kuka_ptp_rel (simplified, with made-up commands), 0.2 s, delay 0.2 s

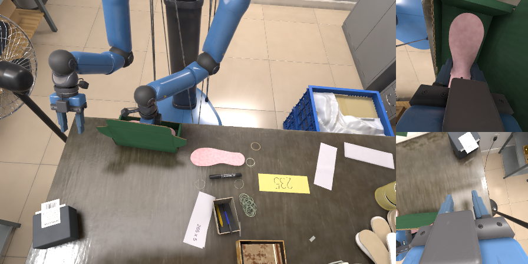R joints 18 7 128 9 -101 -15, 521 -327 230, 57 -3 -82, 0 -100 3, 46. L joints -43 15 92 -3 -104 128, 421 -88 66, 7 0 -100, 99 -8 7, 47. Torso joints 659. Base. Camera 897 95 973, -47 1 -88, -6 100 5

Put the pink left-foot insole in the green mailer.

R: PTP_REL {A1 -0.11, A2 0.00, A3 0.04, A4 -0.09, A5 -0.02, A6 0.06}
L: PTP_REL {A1 0.08, A2 -0.19, A3 -2.43, A4 0.05, A5 2.64, A6 0.02}
L: GRIP(45.9)
